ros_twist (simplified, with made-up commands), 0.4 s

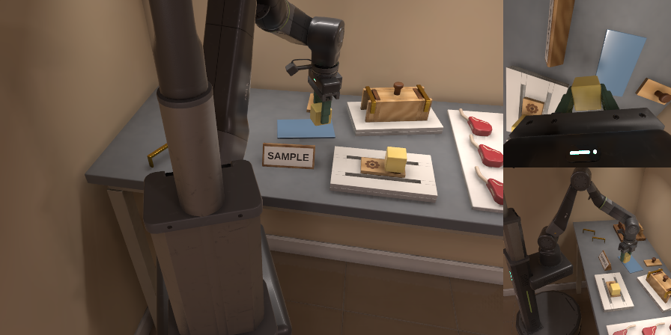R 404 -347 99, 1 0 -100, 100 5 1, 45. Base. Camera -524 -8 704, 77 -12 -63, -18 -98 -4

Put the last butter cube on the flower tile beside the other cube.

twist: {linear: {x: -0.203, y: -0.104, z: -0.006}, angular: {x: 0.00, y: -0.01, z: -0.64}}
gripper: {position: 0.043}
cmd_vel: {linear: {x: 0.000, y: 0.000}, angular: {z: 0.000}}
